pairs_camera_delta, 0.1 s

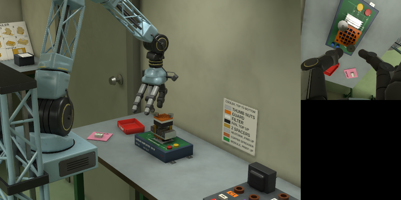R 24 24 2103, 1 95 32, -52 28 -81, 38, tips 0 -32 176, 30 125 157, 0 29 178, -30 125 157. Camera 896, 0 -95 -32

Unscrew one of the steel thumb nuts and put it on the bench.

position x=-1 y=+13 z=+5 rotation rx=+0.0 ry=-0.1 rz=+0.0 grip=+1 thumb thumb_x=+0 thumb_y=+0 thumb_z=+0 index index_x=+0 index_y=+1 index_z=+0 middle middle_x=+0 middle_y=+0 middle_z=+0 ring ring_x=+0 ring_y=+1 ring_z=+0
